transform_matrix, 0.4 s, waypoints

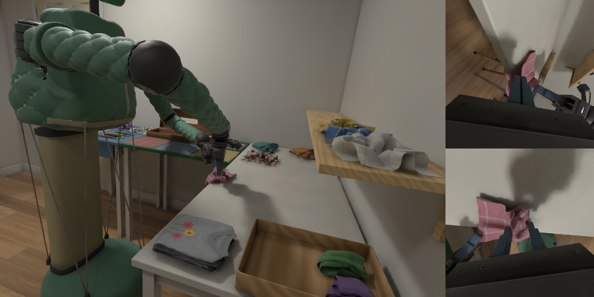R 616 131 840, 1 15 -99, 24 -96 -14, 34. L 566 255 809, 68 -56 -47, 36 -30 88, 2. Base. Camera 931 -849 1213, -29 92 -25, 94 32 8
right matrix: 0.971 0.239 0.013 0.616 0.235 -0.960 0.152 0.131 0.049 -0.144 -0.988 0.840; gripper: 0.034
left matrix: 0.634 0.361 0.684 0.566 0.773 -0.297 -0.560 0.255 0.001 0.884 -0.468 0.809; gripper: 0.002
base: 0.000 0.000 0.000

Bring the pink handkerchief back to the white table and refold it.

right matrix: 0.773 0.603 0.196 0.648 0.556 -0.793 0.248 0.037 0.305 -0.083 -0.949 0.915
left matrix: 0.555 0.574 0.602 0.624 0.832 -0.382 -0.403 0.242 -0.001 0.724 -0.690 0.933
